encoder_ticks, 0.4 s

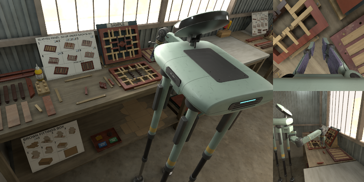R joints 68 92 -71 102 -78 99 -27, 709 -107 78, 8 17 -98, 90 -44 0, 23. Torso joints 580. Base. Camera -547 612 861, 70 -34 -63, -35 -93 11
2819,3093,1244,3212,1156,3173,1743,23,580,0,0,2048

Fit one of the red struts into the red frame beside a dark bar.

2832,3154,1191,3146,1183,3181,1479,23,579,0,0,2048
